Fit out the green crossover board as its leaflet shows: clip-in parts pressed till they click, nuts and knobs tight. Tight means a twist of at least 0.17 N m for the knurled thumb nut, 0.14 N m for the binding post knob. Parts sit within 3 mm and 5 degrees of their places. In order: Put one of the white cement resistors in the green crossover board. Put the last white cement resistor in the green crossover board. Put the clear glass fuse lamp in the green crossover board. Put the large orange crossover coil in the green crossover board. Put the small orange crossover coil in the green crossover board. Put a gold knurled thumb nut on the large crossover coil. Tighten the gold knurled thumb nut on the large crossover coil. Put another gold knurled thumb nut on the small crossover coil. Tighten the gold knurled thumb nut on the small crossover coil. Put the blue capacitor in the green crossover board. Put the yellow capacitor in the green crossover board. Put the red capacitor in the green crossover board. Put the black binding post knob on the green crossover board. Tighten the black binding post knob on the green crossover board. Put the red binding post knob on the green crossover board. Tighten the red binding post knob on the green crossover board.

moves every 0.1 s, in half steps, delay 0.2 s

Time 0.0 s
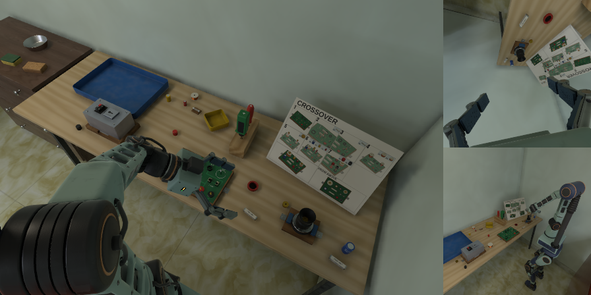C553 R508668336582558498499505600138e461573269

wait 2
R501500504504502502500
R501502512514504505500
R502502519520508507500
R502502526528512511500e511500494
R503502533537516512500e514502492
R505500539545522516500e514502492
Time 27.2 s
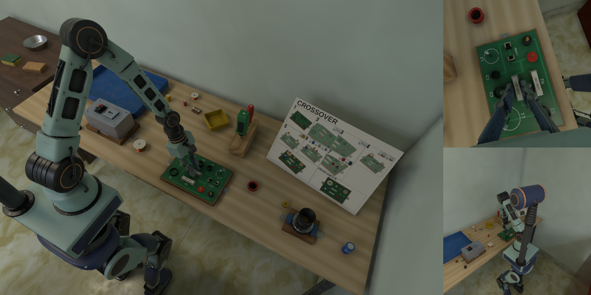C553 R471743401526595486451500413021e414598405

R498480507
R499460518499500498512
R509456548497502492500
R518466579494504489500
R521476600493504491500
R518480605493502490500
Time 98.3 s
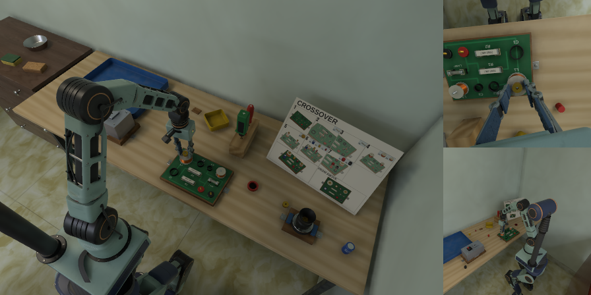C553 R461735418500600500404500526036e424610361

R500500500498394501500e523498487
R500500500498396501500
R500500500498394501500
R498500501500396500500
R500500500501396502500
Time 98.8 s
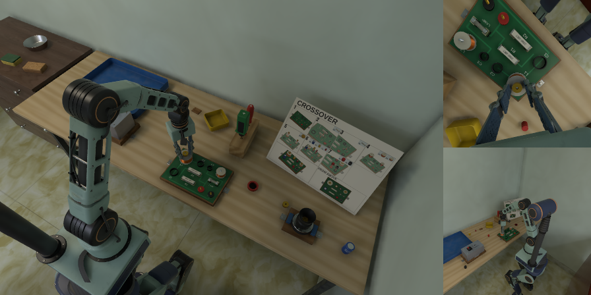C553 R461735418500600500423500436036e429610359

R502500499498396501500
R500500500498394501500
R498500501498396501500
R500500500498394501500
R500500500500396500500e525502486
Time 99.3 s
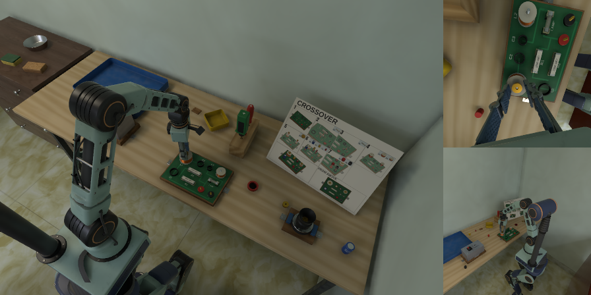C553 R461735418500600500514500401036e434610356

R500500500500394500500
R502500499498396501500
R500500500498396501500
R500500500498394501500
R499500498498394501500
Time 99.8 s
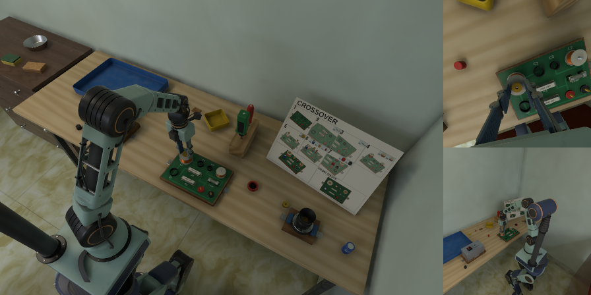C553 R461735418500600500586500450036e439610353

R500500500498394501500
R500500500500396500500
R500500500500396500500e531510484
R500500500498396501500
R503500500498396501500
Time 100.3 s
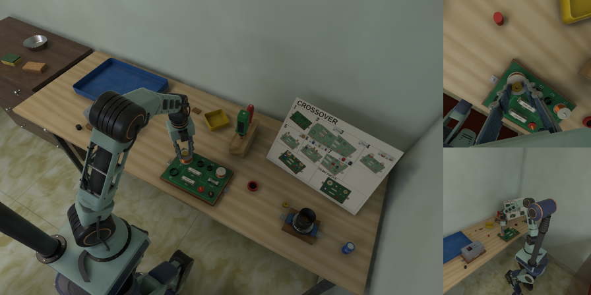C553 R461735418501600500583499555036e447612349

R500500500498394501500
R500502500500394500500
R500502500500396500500
R499500498498394501500
R500500500498402501500
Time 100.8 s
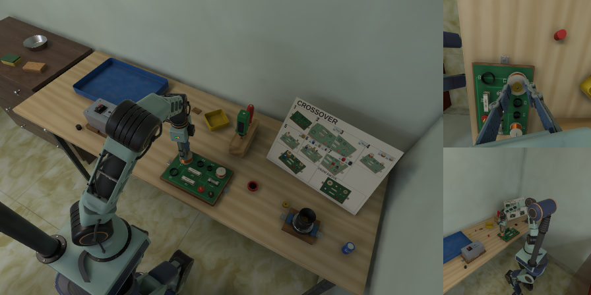C553 R461735418500600500508500600036e453615346

R501500502500440500500e527516489
R500500500500480500500
hold
R500500500500502500464
hold
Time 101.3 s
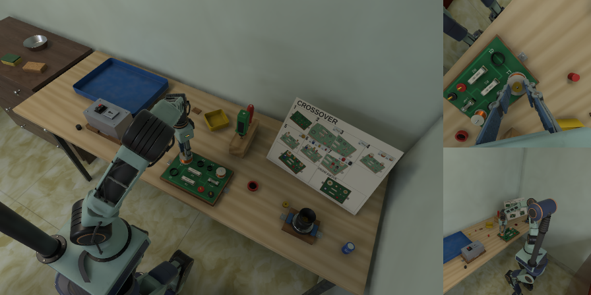C553 R461735418500600500443500582036e460619343

hold
hold
hold
hold
R500500500500506500500
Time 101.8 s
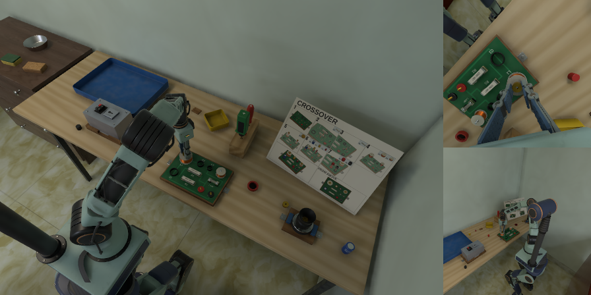C553 R461735418500600500444500583024e460619343

R499500498500542500500
R500500497500580500500
R499500498500598500500
R500500500500602500500
R500500500500602500500
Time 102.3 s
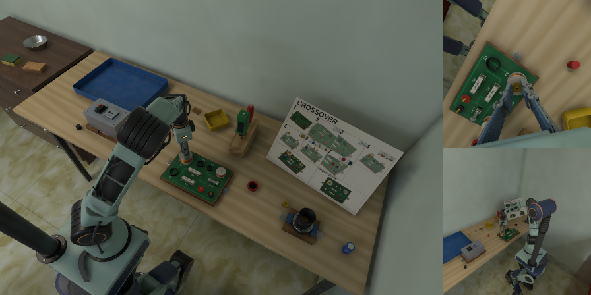C553 R461735418500600500472500596024e457617345

R500500500502602499500
R499500498500600497500
R500500500500600497500
R500500500500600500500
R502500499500602500500
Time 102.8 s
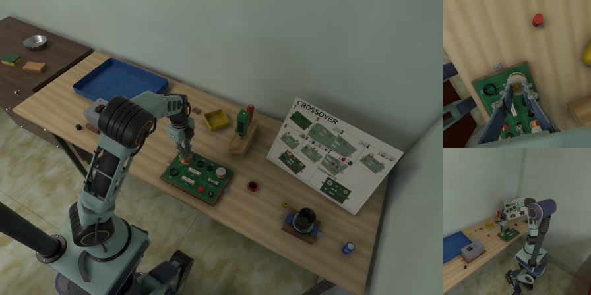C553 R461735418500600500571500571024e446612350

R500500500502602499500
R500500500502598499500
R500500500502600499500
R500500500499602498500e485496509
R500500500499600498500
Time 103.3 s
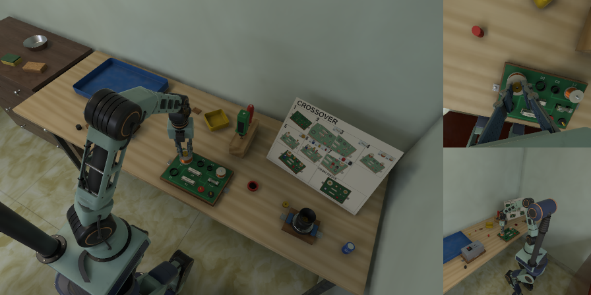C553 R461735418500600500598500482023e440611353

R500500500502602499500
R500500500502600499500
R500500500500600500500
R502500499500600500500
R502500499500600497500
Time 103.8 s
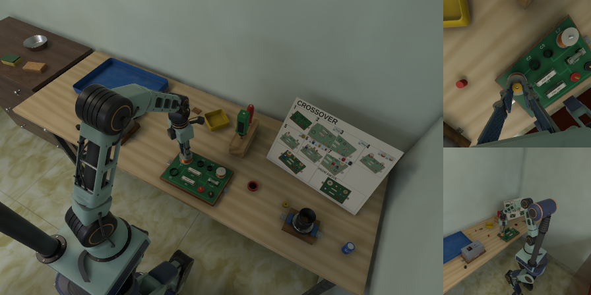C553 R461735418500600500540500409023e435610356

R502500499500602497500
R500500500500600500500
R500500500500600500500
R500500500502602499500
R500500500502604499500
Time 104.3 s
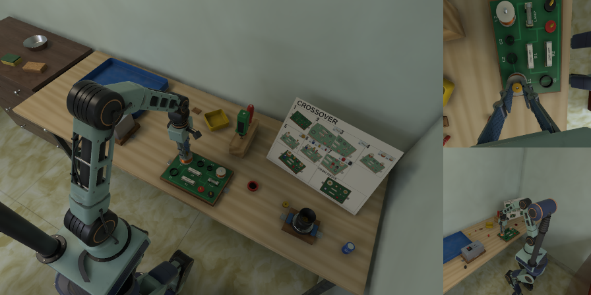C553 R461735418500600500449500414024e430610358

R500500500500598500500e491502507
R500500500500570500500
R500500500500542500500
R500500500500520500500
hold
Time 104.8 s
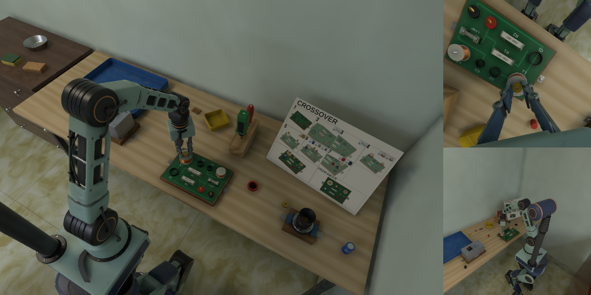C553 R461736418500600500403500477024e427610360

hold
R500500500499544498500
R500500500500582497500
R498500501502566499500
R500500500500536500500
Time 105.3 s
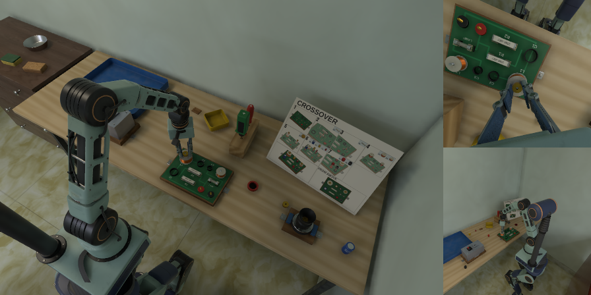C553 R461736418500600500400500505024e425610361

R500500500500516500500
R500500500
hold
hold
R500500500500502500514
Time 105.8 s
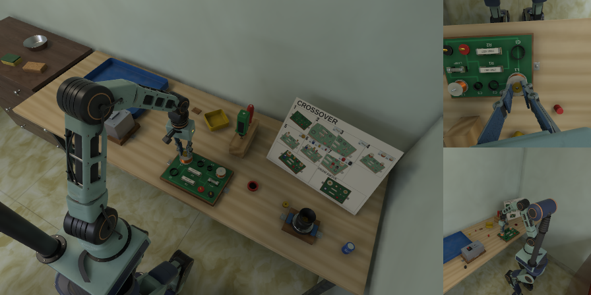C553 R461736418500600500404500528024e424610361

hold
hold
hold
R500500500500476500500
R500498500500436500500
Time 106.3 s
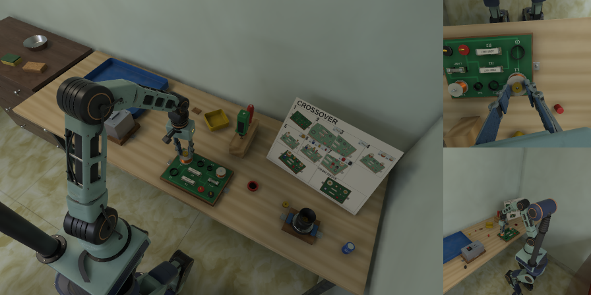C553 R461736418500600500404500529038e424610362

R500496500498410501500
R500496500498402501500
R500496500500402500500
R502496499500402500500
R500496500498404501500
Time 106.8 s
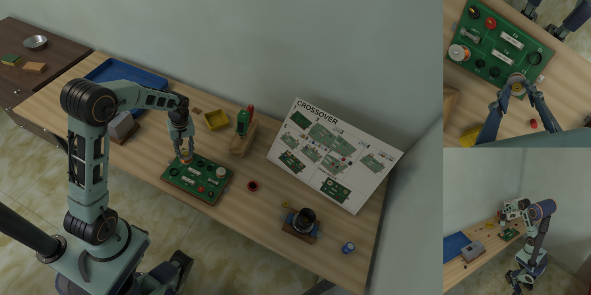C553 R461735418500600500412500452038e427609359

R501496502498402501500
R501496502500402500500e522500486
R500496500500402500500
R502496499498402501500
R500496500498402501500
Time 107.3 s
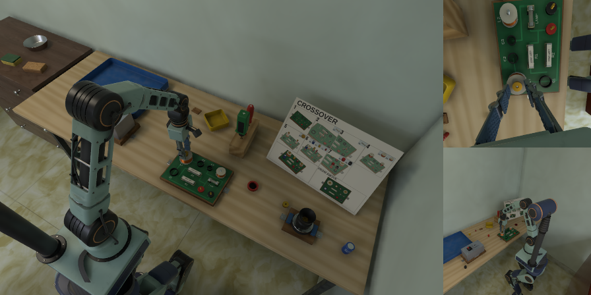C553 R461734418501600500487500401038e432609356

R506488498498422501500
R517474492498456501500
R541468484501474502509
R566474471501472502500
R586482464500468500500
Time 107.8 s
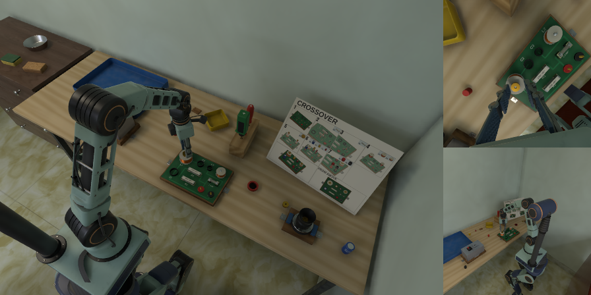C553 R466729416500600500546500411039e434608352

R589490462498464501500
R591494460498464501500
R591498458499464498500
R590504456499462498500
R587510456500464500500
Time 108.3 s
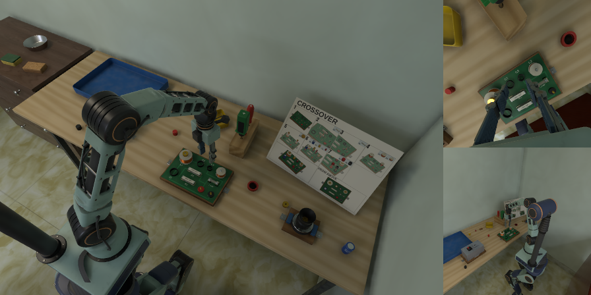C553 R491726406500600500573500432047e444610347

R589514454500464500500
R586516454499464498500e552524482
R585520452499464498500
R586524451499464498500
R585522452500464500500
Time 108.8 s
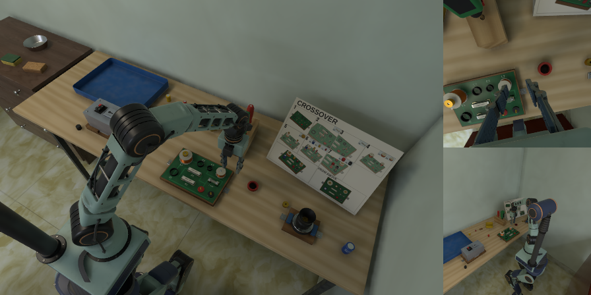C553 R515729394499600500592501461047e458617343

R583520454502464499500
R585518450500462497500
R582514452499464498500
R585512452500464500500
R586512451500464500500
